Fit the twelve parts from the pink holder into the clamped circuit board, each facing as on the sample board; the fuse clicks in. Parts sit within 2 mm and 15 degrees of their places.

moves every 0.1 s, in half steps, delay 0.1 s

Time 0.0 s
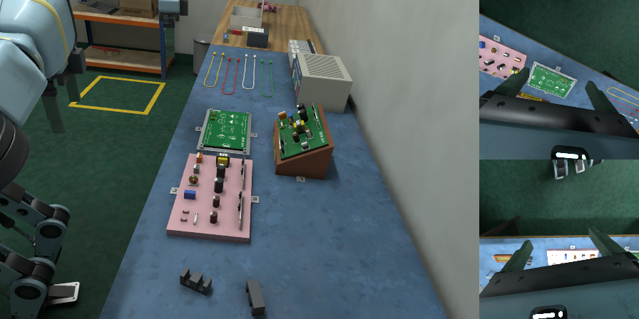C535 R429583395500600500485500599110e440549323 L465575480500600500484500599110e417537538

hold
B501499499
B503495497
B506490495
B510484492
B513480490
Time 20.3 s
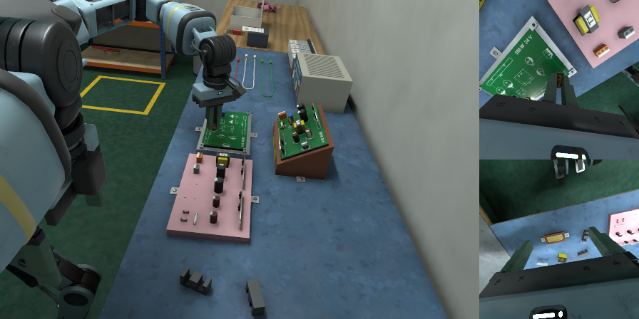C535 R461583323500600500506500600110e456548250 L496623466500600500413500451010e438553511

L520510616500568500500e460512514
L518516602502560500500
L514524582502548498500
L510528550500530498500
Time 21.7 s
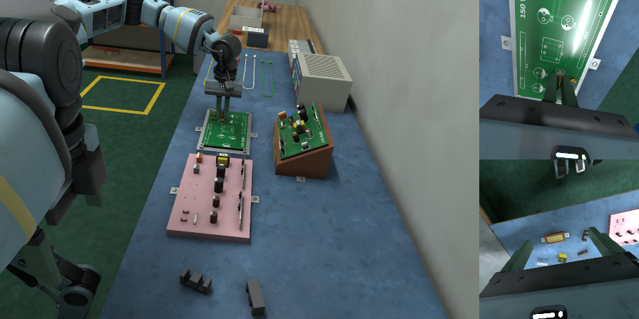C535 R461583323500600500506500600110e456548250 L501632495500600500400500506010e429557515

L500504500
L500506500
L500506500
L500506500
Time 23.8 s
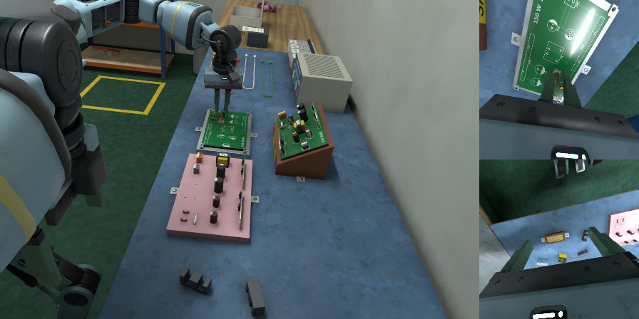C535 R461583323500600500506500600110e456548250 L500624491501600500402501482017e428556515

L490498456500430500500e510492498
L490500454500428500504e510496498
L490502456500428500500e512498498
L490500456500428500500e514496494
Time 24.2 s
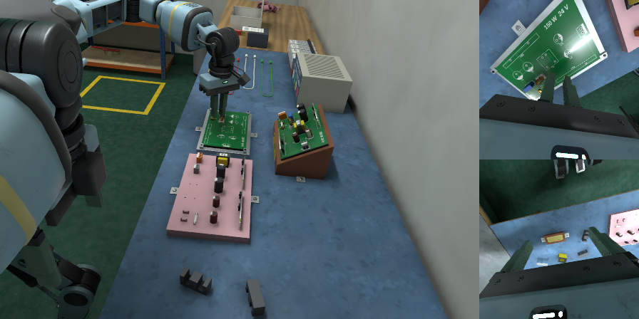C535 R461583323500600500506500600110e456549250 L498624481500600501424500435021e430555515

L490500456500428500500e516494496
L490500456500428500500e518492494
L490500456500428500500
L490500454500428500500
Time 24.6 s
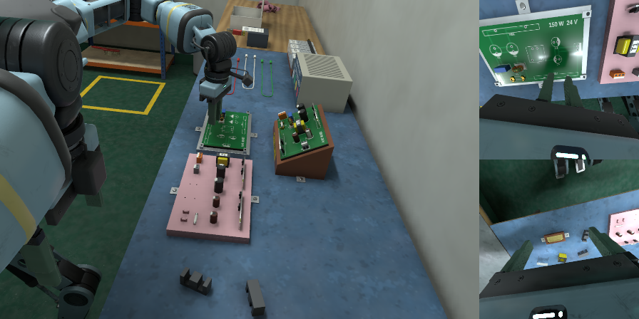C535 R461583323500600500506500600110e456548250 L496623471500600501469501405021e433554514

L490502456500428500500
L492500456500428500500
L490500456500428502500
L490500454500428500500e526490490
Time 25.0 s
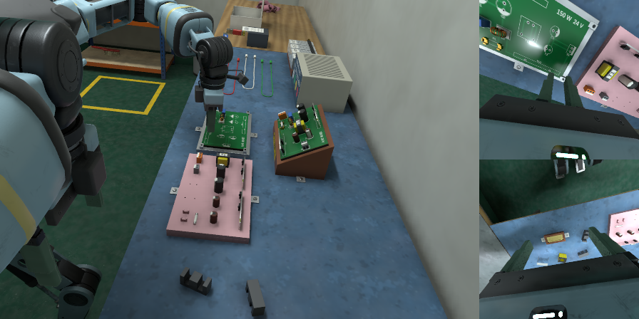C535 R461583323500600500506500600110e456548250 L494624461500600501522501403021e437553512

L490500456500428500500e524490488
L490500456500428500500e524492486
L490500456500428500500e524492484
L492500456500428500500e528492484
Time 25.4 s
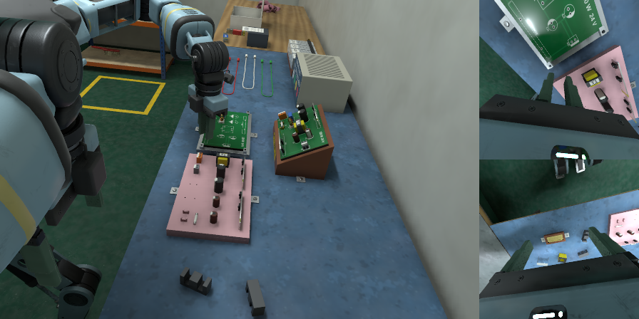C535 R461583323500600500506500600110e456548250 L491624451499600500570501428021e443552509

L490500456500430500500e526496486
L490502458500430500500e526494484
L492510464500440500500e524496486
L494516470500452500500e522500486
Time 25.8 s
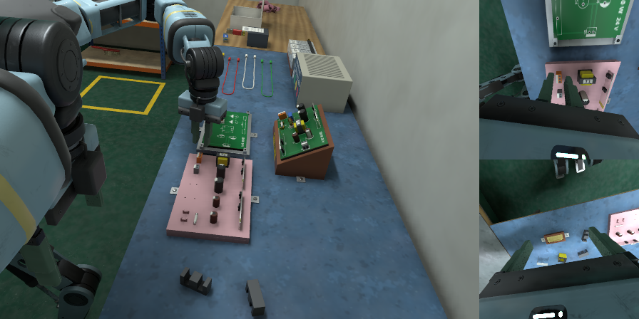C535 R461583323500600500506500600110e456548250 L489624442500600500596500473021e449550505

L496518480498468500500e516504490
L498518490498484500500
L498516496500494500500
L500514500
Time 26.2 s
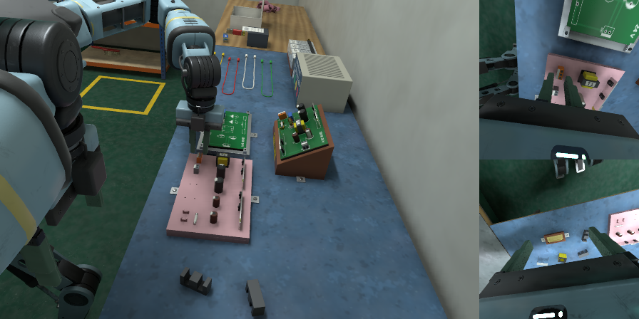C535 R461583323500600500506500600110e456549250 L488628438500600499600500493021e452551503

hold
L500504500
hold
L500500500
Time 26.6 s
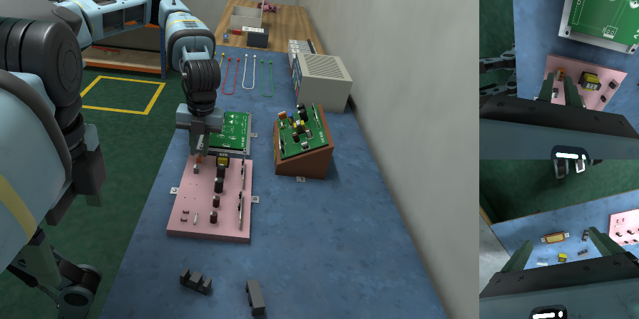C535 R461583323500600500506500600110e456549250 L488630438500600500600500493021e453551502

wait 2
L500504502
L500510504
L500518502
L502522500
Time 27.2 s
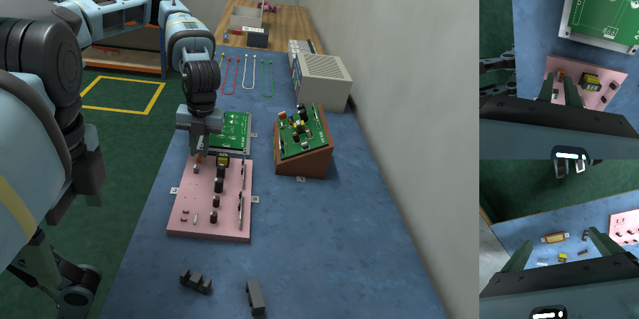C535 R461583323500600500506500600110e456549250 L488630438500600500600500493021e453552503

L502516500
L500510500
hold
L500502500500500500488
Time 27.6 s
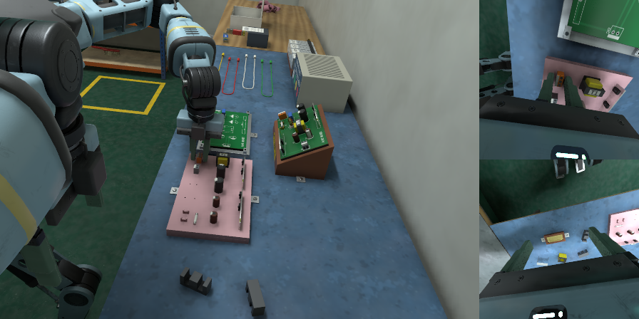C535 R461583323500600500506500600110e456549250 L489634438500600500600500493021e454553502

hold
hold
L500500500500500498496
L500498500
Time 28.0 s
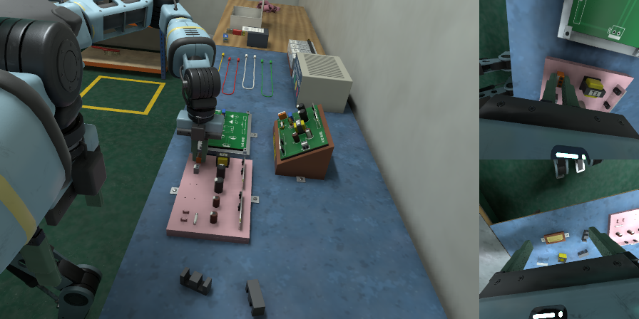C535 R461583323500600500506500600110e456549250 L489634438500600500600500493012e454554502

L500492502500500500496
L500482504500502500500
L500472518500510500500
L502466536500522502500
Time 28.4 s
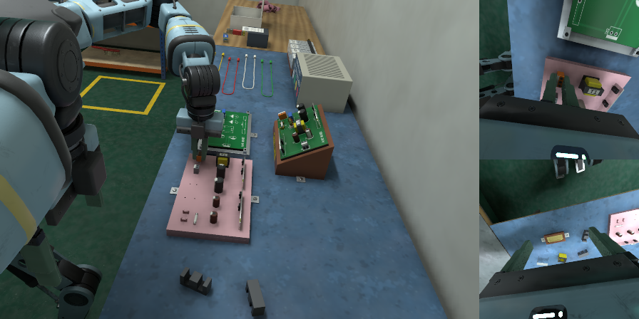C535 R461583323500600500506500600110e456549250 L489632439500600500600499492012e453553503

L506468562500538502500
L510476586500554500500e436500538
L510486602500562500500e428508538
L510496608500566500500e432514534
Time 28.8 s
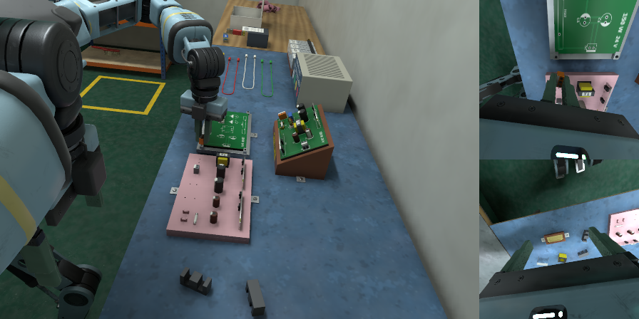C535 R461583323500600500506500600110e456549250 L490626452500600500594500465012e442552509

L510502610502570500500e436516526
L512500608502570498500
L510500610502570500500
L510500608500570500500
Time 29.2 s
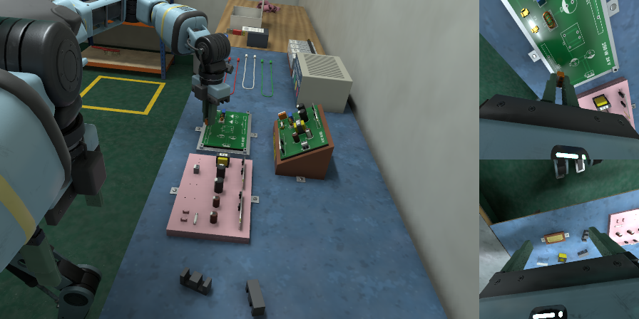C535 R461583323500600500506500600110e456548250 L492625476500600500565500424012e428556515

L512502608500568498500
L512504604502566498500
L510512590502558498500
L508520574500548500500
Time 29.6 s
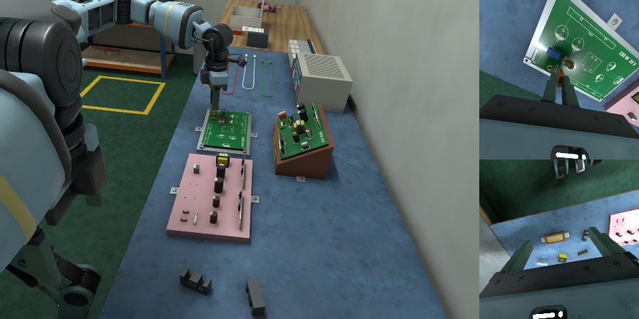C535 R461583323500600500506500600110e456549250 L495626500500600500519500402012e421558517

L504522546500532500500
L502522520502516498500
L502518508
L502514502
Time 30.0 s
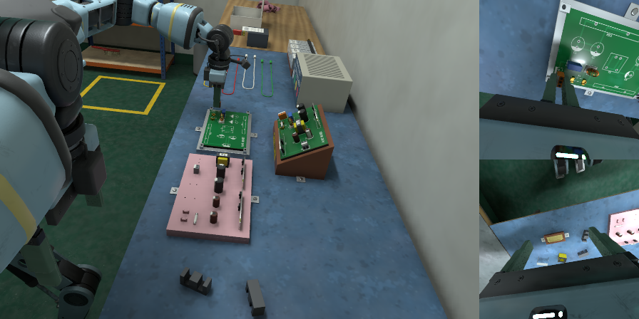C535 R461583323500600500506500600110e456548250 L496630511501600501494501400012e420559517

L500508500
L500504500
hold
hold
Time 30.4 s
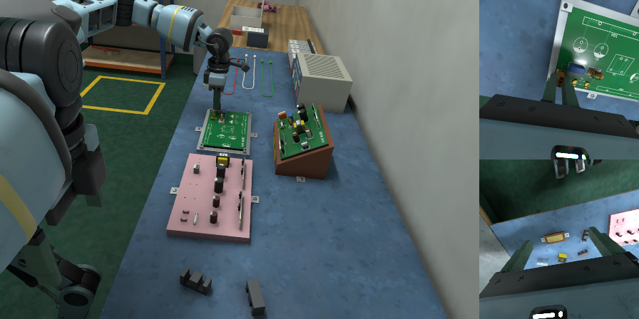C535 R461583323500600500506500600110e456548250 L496632511501600501494501400012e421559517

hold
L500500498
L498502498
L498504500500502502500
L498506500
L500506500
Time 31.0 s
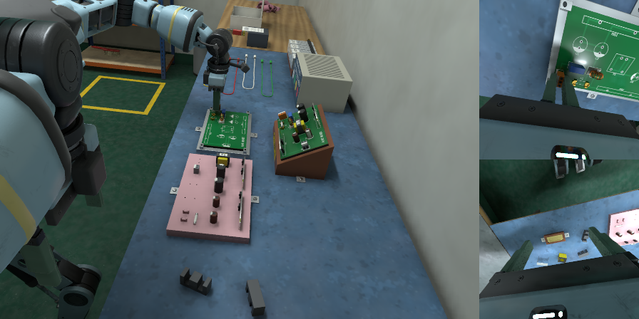C535 R461583323500600500506500600110e456548250 L496633511500600501493501400012e421559517

L500506500
L500506500
L500506500
L500506500
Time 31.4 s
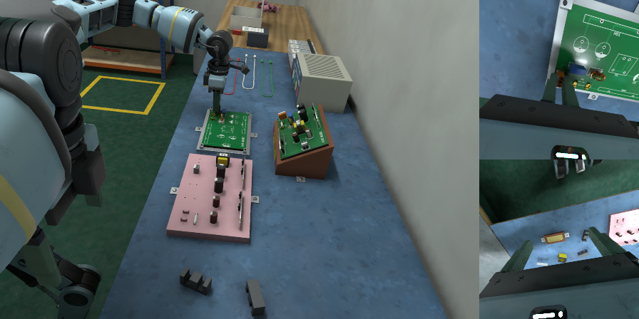C535 R461583323500600500506500600110e456548250 L496634511500600501493501400012e421560517

hold
hold
L500500500
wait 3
L500500500500500500510
L500500500500500500507
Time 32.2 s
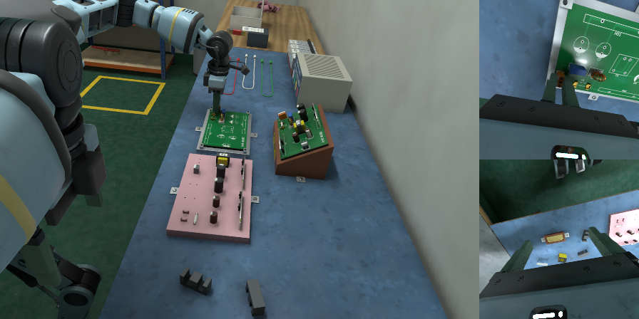C535 R461583323500600500506500600110e456549250 L496634511500600501493501400012e421560517

hold
hold
L500498500
L500492500
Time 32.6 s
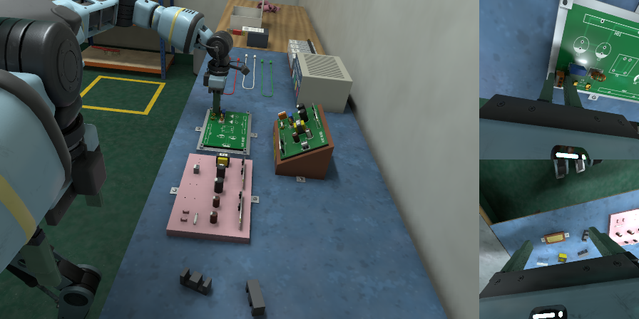C535 R461583323500600500506500600110e456548250 L496634511500600501493501400019e421560517

L500482500
L500476498
L498474490500504500500
L496478474500514500500
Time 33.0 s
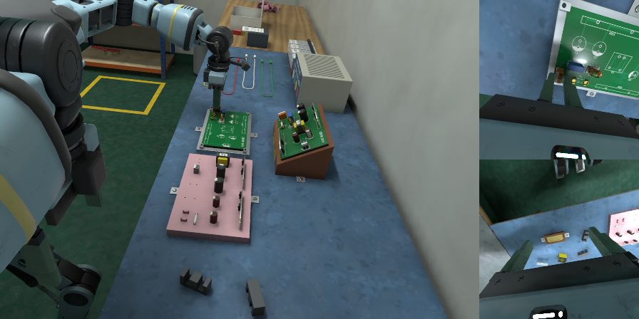C535 R461583323500600500506500600110e456548250 L495630511500600501493501400019e421559517

L496486448500528500500
L494494416500544500500
L492498394500556500503
L490500378498564500500
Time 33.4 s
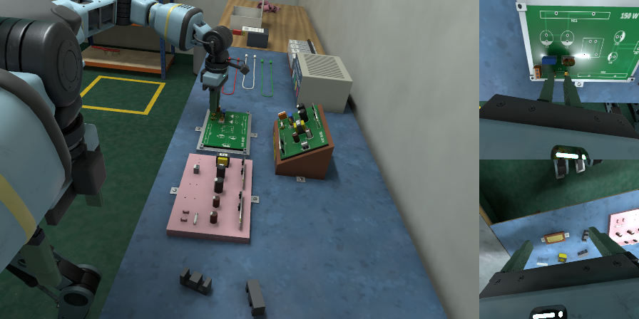C535 R461583323500600500506500600110e456548250 L494628497500600501467501405021e421559517

L488500372498568500500
L488500372498570500500e558484484
L488500372500568502500
L490498372500568500500
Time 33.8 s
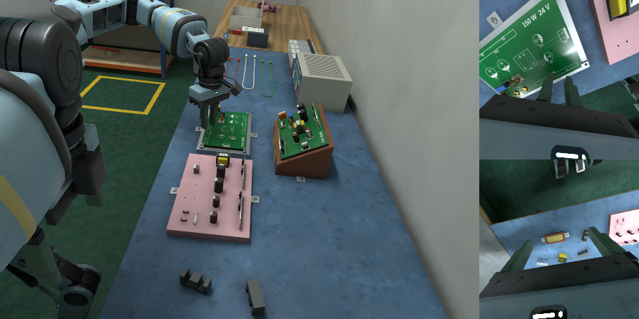C535 R461583323500600500506500600110e456548250 L492628469501600500425501434022e430557515

L488502370498568500500
L488500374498566502500e590484450
L488500382498564502500e590484440
L492502398498554500500e576486444
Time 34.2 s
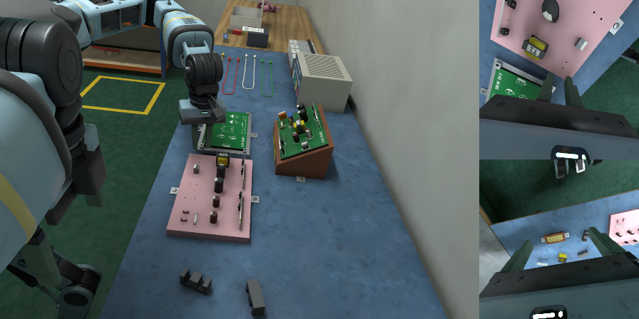C535 R461583323500600500506500600110e456548250 L489628441500600500402500480022e448554506

L494504422498540500500
L496504456500524500500
L498506480500512500500
L500506494
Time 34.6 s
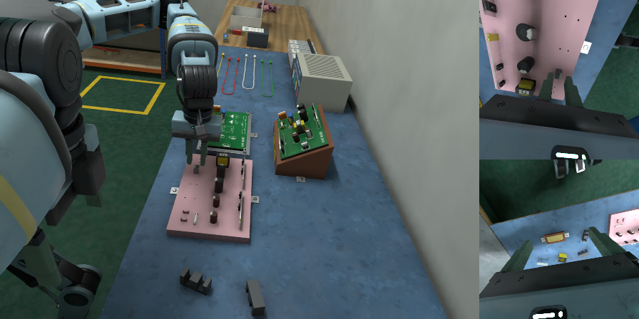C535 R461583323500600500506500600110e456549250 L488628426500600500400500507022e461552496

L500504500
L500504500
hold
hold
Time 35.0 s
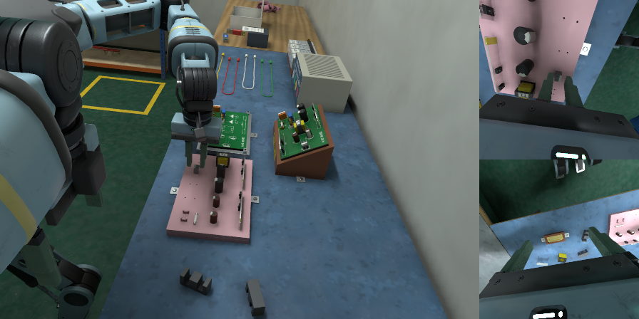C535 R461583323500600500506500600110e456549250 L488629426500600500400500508022e462552495

hold
L502504502
L502510504
L500518502
L500520500
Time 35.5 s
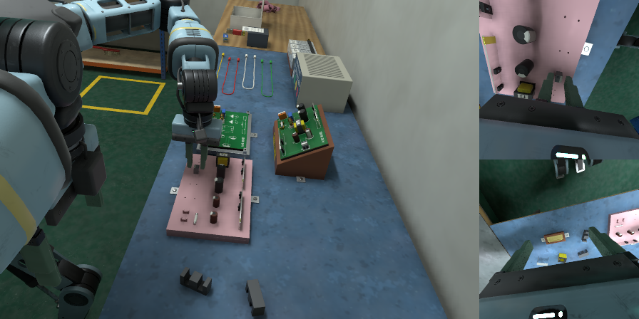C535 R461583323500600500506500600110e456549250 L488631426500600500400500507022e462553495

L502516500
L500510500
L500506500
L500502500498498498487
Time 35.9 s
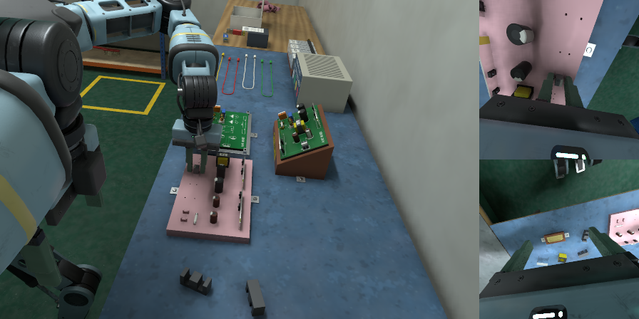C535 R461583323500600500506500600110e456549250 L488634426500600500400500507022e463555495

hold
L500498500500500500500
hold
hold
L500492500500500500496
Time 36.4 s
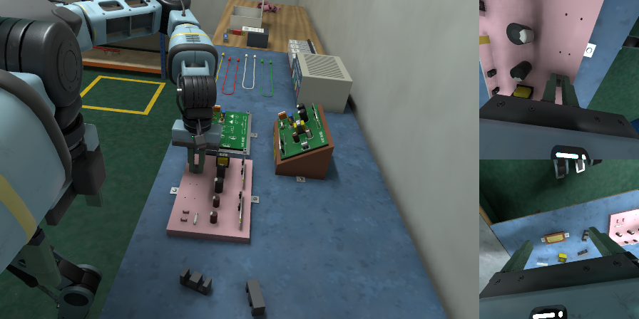C535 R461583323500600500506500600110e456549250 L488634426500600499400500507012e462555495

L502482502500498500500
L504472508500488500500
L508468518500476500500
L516470530500462500500
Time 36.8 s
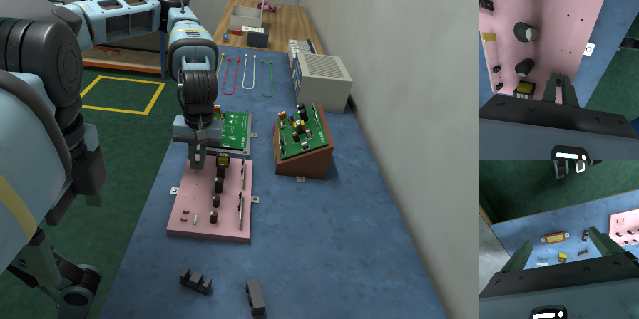C535 R461583323500600500506500600110e456549250 L489630427500600499400500503012e461554496

L522474540500448500500e476488518
L526486548500438502500e474490520
L528496552500432500500
L528502554502430500500
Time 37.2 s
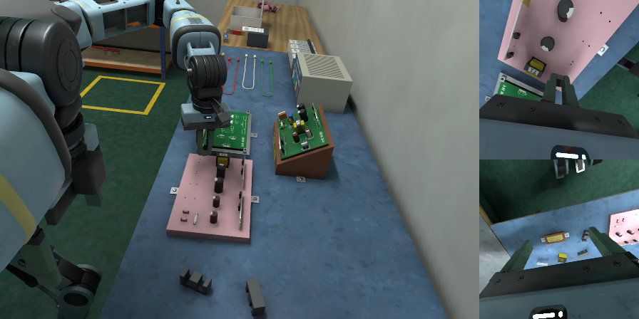C535 R461583323500600500506500600110e456548250 L493625435500600499406500466012e456551500

L528500554502432500500
L528498552500434500500
L528500552500432500500
L526502550500432500500e482500512
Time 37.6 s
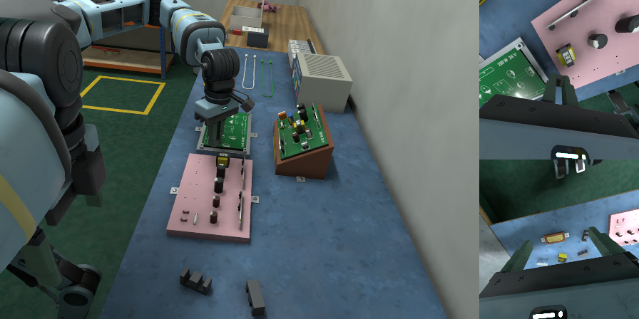C535 R461583323500600500506500600110e456548250 L499625447500600499436500423012e451553504

L526504550500434500500e490498506
L524512542502444500500
L518520534502454500500
L512522522500472498500
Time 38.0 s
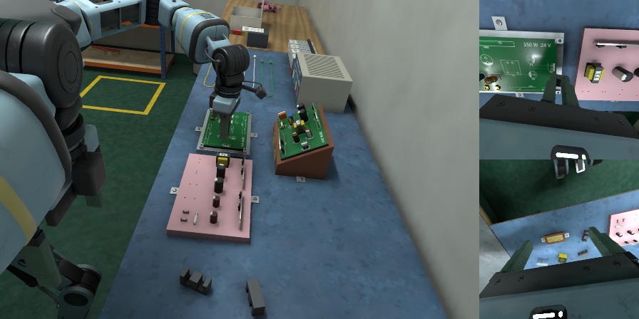C535 R461583323500600500506500600110e456549250 L505627458500600500479500402012e448554506

L506522512500486498500
L502518504
L500514500
L500510500500500500500
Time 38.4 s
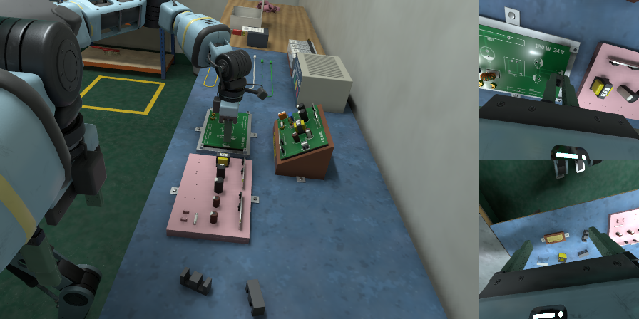C535 R461583323500600500506500600110e456549250 L507631461501600500494500400012e448555506

hold
hold
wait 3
L500502500
L502504500
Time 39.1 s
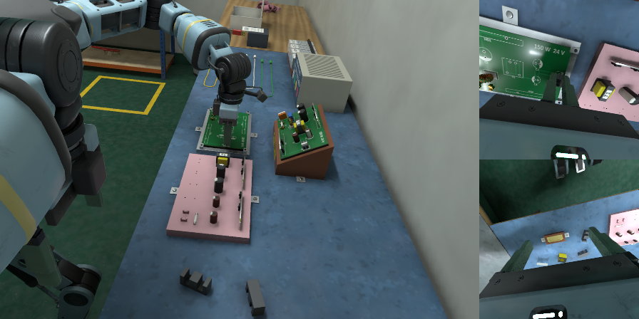C535 R461583323500600500506500600110e456549250 L507632461501600500494500400012e448556506

L500506500
L500506498
L500508498
L500508500
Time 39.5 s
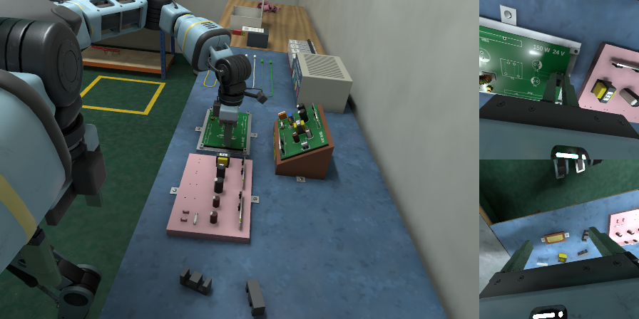C535 R461583323500600500506500600110e456549250 L507634461501600500494500400012e448556506

L500506500
L500504500
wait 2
L500502500498500502510
L500502500498500502507
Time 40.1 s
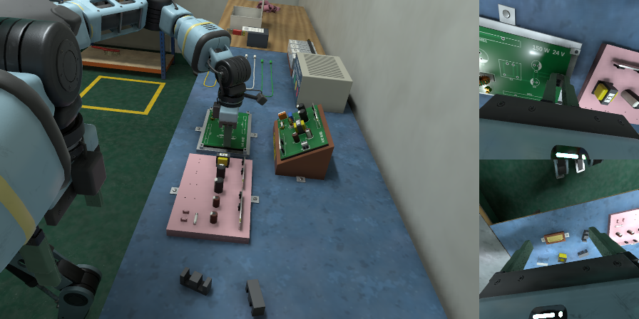C535 R461583323500600500506500600110e456549250 L507634461501600500494500400012e448556506

L500502500500500500500
hold
L500494500
L500484500
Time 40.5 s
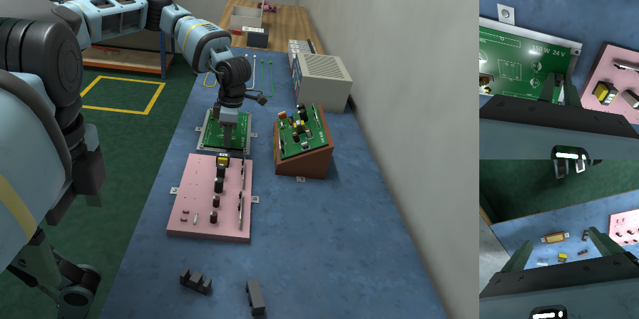C535 R461583323500600500506500600110e456549250 L507635461500600500494500400019e449557506

L500472498
L500464498
L498462490
L494464474
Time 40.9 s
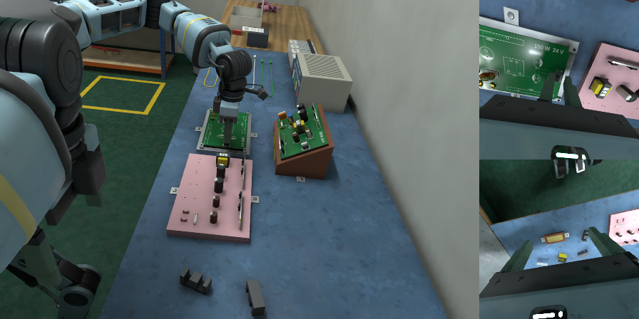C535 R461583323500600500506500600110e456549250 L507629460500600500494500400019e448555506

L490474448e518482488
L486486420e538480474
L482496400500502500521
L478500392
